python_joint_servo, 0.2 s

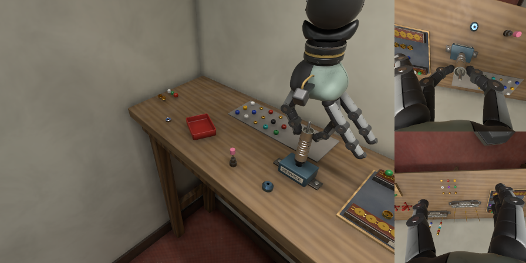R joints -25 128 15 103 -67 29 33, 476 -467 256, 0 0 -100, 0 100 0, 126, tips 0 -75 145, 23 74 147, 0 74 147, -23 74 147. L joints 104 3 -123 66 -63 27 70, 629 31 127, 0 -4 -100, -7 100 -4, 21, tips 0 20 146, 23 -98 133, 0 -19 147, -23 -102 129. Torso joints 788. Base. Camera 220 -122 442, 50 61 -61, 74 -67 -7
right.servo_j([-0.434, 2.232, 0.264, 1.802, -1.167, 0.514, 0.574])
right.gripper.move(0.126)
right.move_thumb(0.000, -0.075, 0.145)
right.move_index(0.023, 0.074, 0.147)
right.move_middle(0.000, 0.074, 0.147)
right.move_ring(-0.023, 0.074, 0.147)
left.servo_j([1.821, 0.053, -2.145, 1.156, -1.101, 0.465, 1.221])
left.gripper.move(0.021)
left.move_thumb(0.000, 0.020, 0.146)
left.move_index(0.023, -0.098, 0.133)
left.move_middle(0.000, -0.019, 0.147)
left.move_ring(-0.023, -0.102, 0.129)
torso.move(0.788)
base.move(0.000, 0.000, 0.000)

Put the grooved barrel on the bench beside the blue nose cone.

left.servo_j([1.822, 0.055, -2.145, 1.158, -1.100, 0.464, 1.221])
left.gripper.move(0.005)
left.move_thumb(0.000, 0.012, 0.143)
left.move_index(0.023, -0.098, 0.132)
left.move_middle(0.000, -0.008, 0.143)
left.move_ring(-0.023, -0.097, 0.133)
